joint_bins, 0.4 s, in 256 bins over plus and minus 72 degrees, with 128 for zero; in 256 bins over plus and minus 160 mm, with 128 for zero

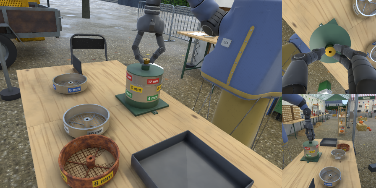R joints 135 21 -122 115 -60 33 -148, 652 -36 218, -1 0 -100, 86 -52 -1, 21, tips 0 -21 175, 15 23 177, -15 23 177. Torso joints 509. Camera 1049 622 445, -45 -76 -46, -88 46 9

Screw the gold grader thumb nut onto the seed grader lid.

123 130 135 127 120 125 201 11 128 128 128 128 128 128 128 128 128 128
